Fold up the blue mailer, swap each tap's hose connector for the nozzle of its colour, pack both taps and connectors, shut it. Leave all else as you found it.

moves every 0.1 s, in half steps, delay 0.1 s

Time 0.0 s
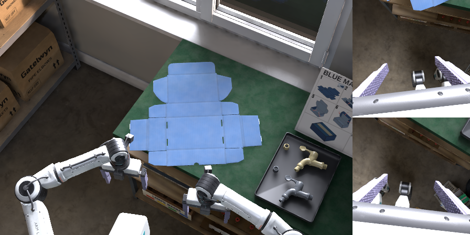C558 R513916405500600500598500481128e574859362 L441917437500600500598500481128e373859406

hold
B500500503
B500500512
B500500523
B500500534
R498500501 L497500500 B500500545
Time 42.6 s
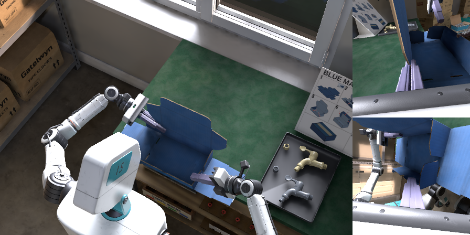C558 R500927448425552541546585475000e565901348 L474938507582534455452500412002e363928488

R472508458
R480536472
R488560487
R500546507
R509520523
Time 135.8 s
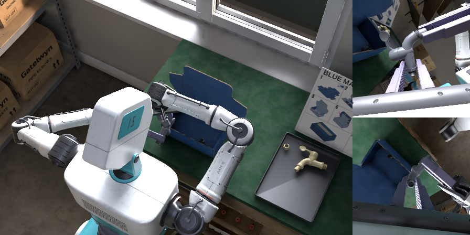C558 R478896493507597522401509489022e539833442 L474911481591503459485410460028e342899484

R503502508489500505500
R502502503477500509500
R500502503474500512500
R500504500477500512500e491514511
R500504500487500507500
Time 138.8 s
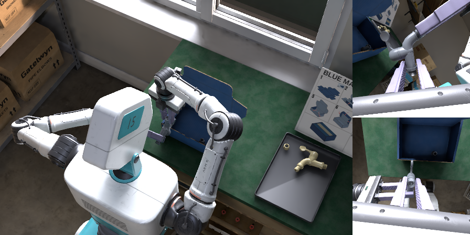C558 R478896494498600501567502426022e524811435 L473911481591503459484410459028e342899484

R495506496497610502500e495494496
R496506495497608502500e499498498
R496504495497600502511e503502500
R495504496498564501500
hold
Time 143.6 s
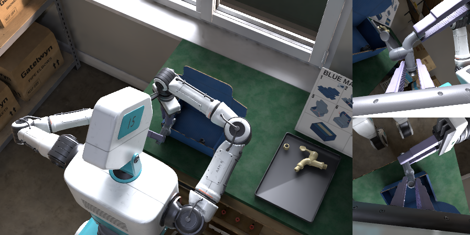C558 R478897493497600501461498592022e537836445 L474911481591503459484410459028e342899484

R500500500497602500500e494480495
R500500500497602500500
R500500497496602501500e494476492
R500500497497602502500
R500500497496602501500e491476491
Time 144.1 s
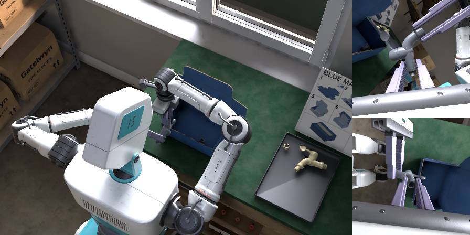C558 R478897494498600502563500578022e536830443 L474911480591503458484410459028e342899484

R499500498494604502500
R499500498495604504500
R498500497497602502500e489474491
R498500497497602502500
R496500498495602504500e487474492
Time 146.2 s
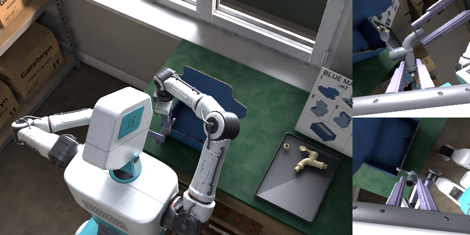C558 R478897493498600501480500402033e524810435 L474911481591503459484410459028e342899484

R500500500503398500500
R500500500502398499500
R500500500503398498500e517526513
R500500500503398498500
R500500500502398499500e514524509
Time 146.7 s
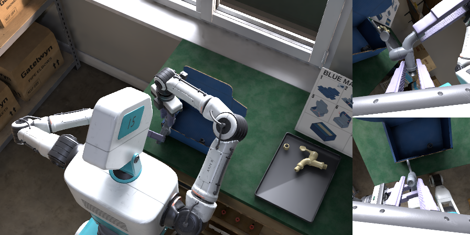C558 R478897493498600501575503434033e531819439 L474911481591503459484410459028e342899484

R500502500502398499500
R500502500502398499500
R500500500502398499500e511524509
R500500500503398498500
R500500500504398499500
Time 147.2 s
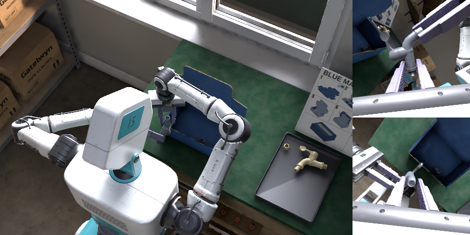C558 R478897493497600501597502526033e535827442 L474911481591503459484410459028e342899484

R500500500502398499500e507522507
R500500500502398499500
R497500500503398498500e505518506
R500500500503398498500
R500500500502398499500e504518505
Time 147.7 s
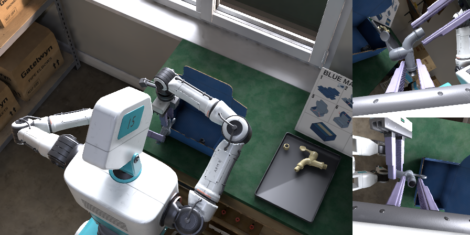C558 R478897493498600501541500591033e536832444 L474911481591503459484410459028e342899484

R500502500502398499500
R500500500504396499500
R502500499503396500500e504516505
R501500502502398499500
R498500501502422499500
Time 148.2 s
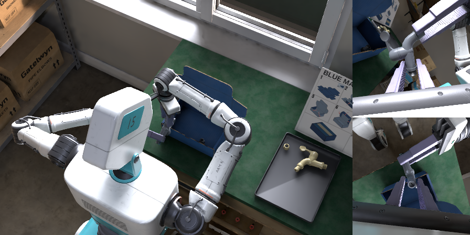C558 R478897493497600501438498578033e537838446 L474911481591503459484410459028e342899484

R499500498502464499500
hold
R500500500
hold
R500500500500500500467
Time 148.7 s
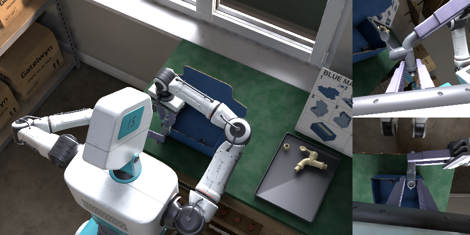C558 R478897493498600501420498560033e537839446 L474911481591503459484410459028e342899484

hold
hold
hold
hold
hold
R500500500500524500500
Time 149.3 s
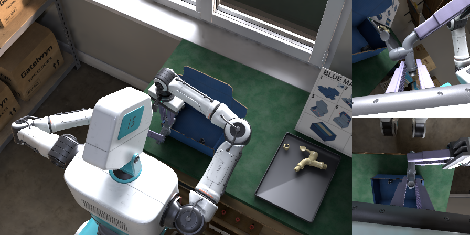C558 R478897493498600501420498560022e537839446 L474911481591503459484410459028e342899484

R500500500498566501500e499486496
R500500500497594502500
R500500500498600501500e498480494
R500500500497602500500
R502500499496602501500e494480495
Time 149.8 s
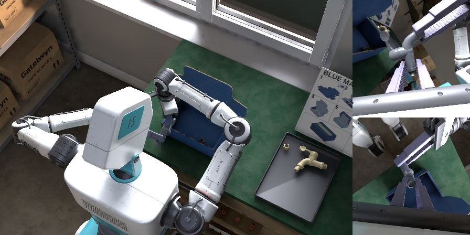C558 R478897493498600502479498598022e537836445 L474911481591503459484410459028e342899484

R502500499497602502500
R502500499496602501500e494476492
R499500498496602501500
R499500498496604501500
R499500498497602502500e493480493
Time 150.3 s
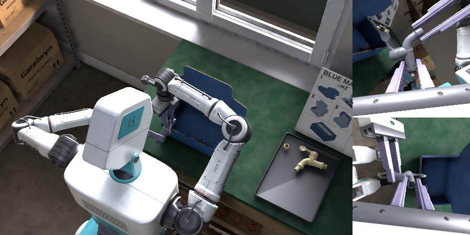C558 R478897494498600502570500571022e536830443 L474911480591503458484410459028e342899484

R499500498495602504500
R498500497495602504500e490476493
R498500497495602504500
R496500495497602502500
R496500498497602502500e484474492
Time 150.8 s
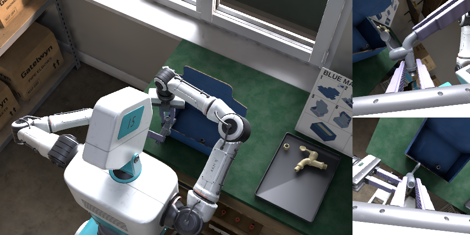C558 R478898494498600502595502470022e533822440 L474911480591503458484410459028e342899484

R496500498495602504500
R496500498495602504500e482474488
R496502498497602502500
R494500499498604501500
R497500500498606501500e476470488
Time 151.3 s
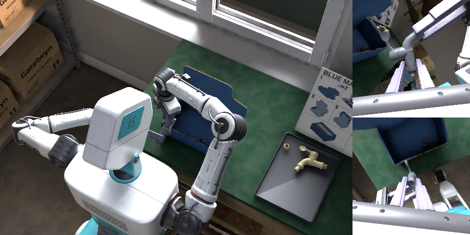C558 R478898493498600501538501408023e529816438 L474911481591502458484410460028e342899484

R500500500498604501500
R501500502498580501500
R500500503500540500500
hold
hold
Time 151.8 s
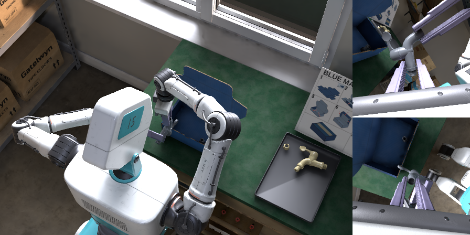C558 R478898493498600501473501404023e524811435 L474911481591503459484410459028e342899484

R500500500500500500513
hold
hold
hold
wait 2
R500500500500500500509
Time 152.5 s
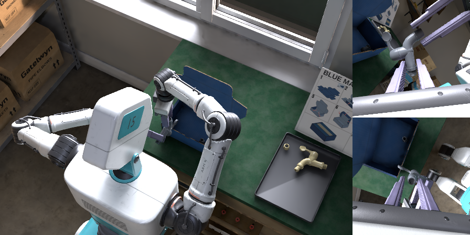C558 R478898493498600501473501404036e524811435 L474911481591503459484410459028e342899484

hold
hold
hold
R503486498
R510462493e504484482
R522458486e513480473
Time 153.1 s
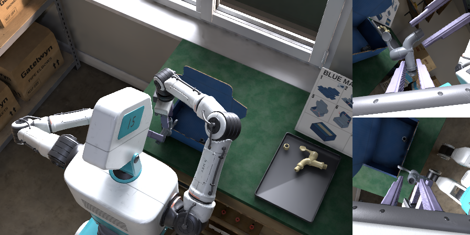C558 R478895493498600501473500404045e525809433 L474911481591503459484410459028e342899484

R537476476e529484469
R553490467e543490464
R564496466e551494458
R572502470500494500500e554502459 L504502502504498512500
R578510478500486500500e554512466 L509506509512494533500
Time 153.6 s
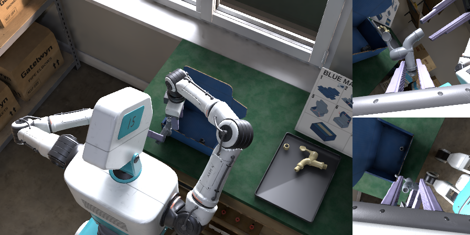C558 R490890486498600502473501404045e534807425 L474911481591503459484410459028e342899484

R581518486499480498503e553520474 L513508518517492544500
R581526489499478498500e551524478 L516504525519490543500
R581532489499478498504e548526478 L518502529517490544500
R588538488499478498500e548532475 L521502532517490547500
R593542489499478498500e549536472 L523506538520488548500
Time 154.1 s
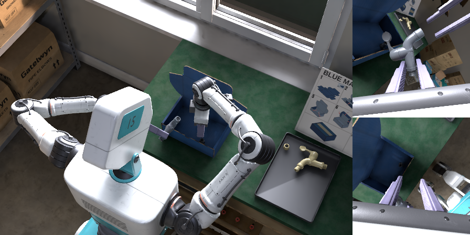C558 R512896482498600501491501400049e549812417 L477912485585542469521418447028e345883497

R595544488499476498500e546536472 L522510541521486549500
R592540488500476497500 L519510540521486549500
R591536489502476499500e547548469 L519510540521486549500
R592534488500476500500e547554469 L521512539521486549500
R594536486499476498500 L521512539522488548500
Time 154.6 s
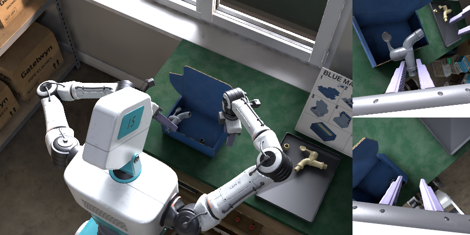C558 R540908478498600501516501401049e565827407 L484915497554583491563453439028e379876516

R592536488500478497500 L519512540521488546500
R589534487500478497500e526542474 L519518540518488542500
R589534487500476497500e525548477 L521524539517490537500
R588532488500476497500e519538482 L524534540517492534500
R585532488500476497500e512528489 L520534535517492530500
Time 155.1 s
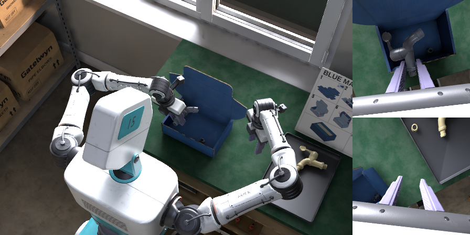C558 R566918475499600500538501408049e572838400 L490921508516598512581494442028e410867517

R583532489500478500500e508522494 L511518519509496516500
R582530490500480500500e508524497 L504504505
R579528490500480497500e507526500
R578530488500480497500e505524504
R578530488500480497500e503522508
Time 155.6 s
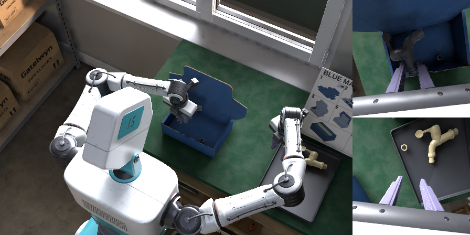C558 R589927471499600500556501417049e574845400 L492924512505598517583506444028e415866516

R575528491500478497500
R573526492500478497500
R564524493500482497500
R536514496
hold
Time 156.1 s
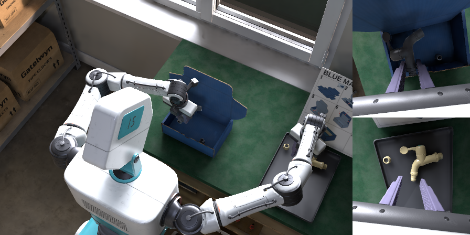C558 R607933469499600500570500428049e574851403 L492924512505598517582506444028e415867516

hold
R498498501500500500500
R500500500 L500500500
hold
L500512500
